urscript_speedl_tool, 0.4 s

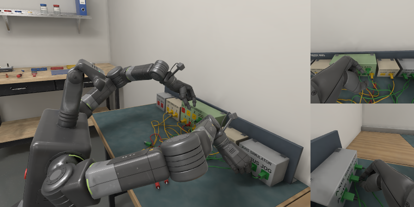R 361 493 622, 52 83 22, 39 0 -92, 0, tips 10 41 124, 16 54 126, 6 45 63, -10 43 55, -22 41 51. L 176 328 861, 39 85 -35, -67 1 -74, 14, tips 15 -26 125, 15 -67 125, 6 -43 74, -10 -40 66, -21 -39 60. Base. Camera 531, 1 35 94, 100 -2 0

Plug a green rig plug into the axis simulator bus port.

speedl(in_tool([-0.021, 0.011, -0.011, 0.00, 0.00, 0.00]), a=5) # right
rq_move(255) # right
set_thumb([-0.008, -0.083, 0.031]) # right
set_index([-0.016, 0.089, 0.038]) # right
set_middle([0.000, 0.002, 0.017]) # right
set_ring([0.000, -0.006, 0.019]) # right
set_little([0.001, -0.004, 0.012]) # right
speedl(in_tool([0.000, -0.003, 0.002, 0.00, 0.00, 0.00]), a=5) # left
rq_move(218) # left
set_thumb([0.000, 0.000, 0.000]) # left
set_index([0.000, 0.000, 0.000]) # left
set_middle([0.000, 0.000, 0.000]) # left
set_ring([0.000, 0.000, 0.000]) # left
set_little([0.000, 0.000, 0.000]) # left
set_base([0.001, 0.000, 0.007])
